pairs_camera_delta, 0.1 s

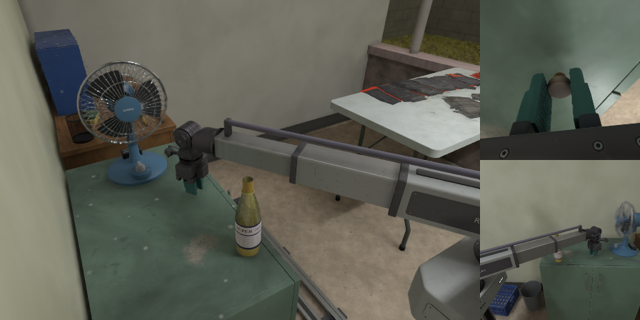R -142 85 1005, 2 85 53, 46 -48 75, 23. Camera 650, -2 -84 -53

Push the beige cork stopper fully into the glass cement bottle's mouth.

position x=-1 y=-23 z=-15 grip=-3
